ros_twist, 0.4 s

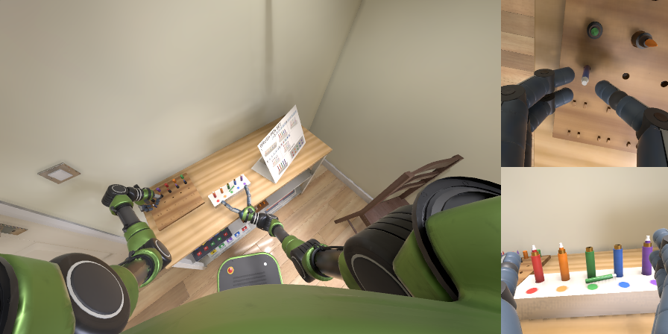R 471 16 99, 85 45 26, 47 -88 0, 126, tips 0 -75 146, 12 74 147, -12 74 147. L 498 466 60, 0 9 -100, 54 -84 -8, 20, tips 0 19 145, 12 -18 146, -12 -18 146. Base. Camera 102 -9 939, 54 -8 -84, -15 -99 0

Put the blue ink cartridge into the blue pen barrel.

right_twist: {linear: {x: 0.000, y: 0.000, z: 0.000}, angular: {x: 0.00, y: 0.00, z: 0.00}}
right_gripper: {position: 0.126}
right_thumb: {thumb_x: 0.000, thumb_y: 0.000, thumb_z: 0.000}
right_index: {index_x: 0.000, index_y: 0.000, index_z: 0.000}
right_middle: {middle_x: 0.000, middle_y: 0.000, middle_z: 0.000}
left_twist: {linear: {x: -0.001, y: -0.001, z: -0.003}, angular: {x: 0.00, y: 0.00, z: 0.00}}
left_gripper: {position: 0.007}
left_thumb: {thumb_x: 0.000, thumb_y: -0.009, thumb_z: 0.000}
left_index: {index_x: 0.000, index_y: 0.009, index_z: 0.000}
left_middle: {middle_x: 0.000, middle_y: 0.010, middle_z: 0.000}
cmd_vel: {linear: {x: 0.000, y: 0.000}, angular: {z: 0.000}}
